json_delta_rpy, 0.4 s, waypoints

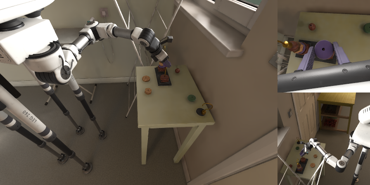R 703 334 152, 50 36 -79, 59 -81 0, 47. Base. Camera 707 -333 580, -18 66 -73, 97 25 -2

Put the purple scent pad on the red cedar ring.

{"arm": {"position": {"x": 0.0, "y": 0.0, "z": -7.9}, "grip": 0.39}, "base": {"forward": -0.1, "left": 0.0, "turn_left": 0.0}}
